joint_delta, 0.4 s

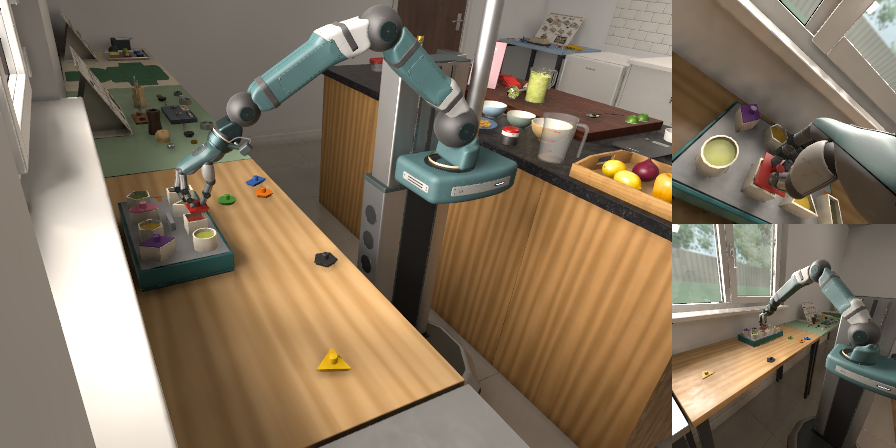R joints 99 40 85 17 2, -34 -670 130, 2 -3 -100, -20 -98 2, 8, tips 15 35 124, 24 57 125, 6 59 125. Torso joints 635. Base. Camera 997 -892 643, -76 44 -48, 48 88 5

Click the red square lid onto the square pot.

R503520490487502492t501507498i499496499m500497499
